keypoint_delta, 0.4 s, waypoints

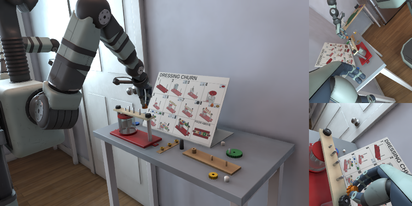R -64 286 1006, 2 100 5, 28 -5 96, 8, tips 13 29 104, 20 50 105, 5 49 105, -8 36 47. L -455 239 1340, 0 100 1, -80 -1 60, 35, tips 13 -15 104, 20 -63 105, 5 -63 105, -8 -34 56. Base. Camera 469, -2 27 96, 100 7 0

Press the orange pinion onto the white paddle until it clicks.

R423487585501500508497501493t500509497i499494498m500495498r500500500 L500500500503500498496500503t500500501i500500500m500500500r500500500
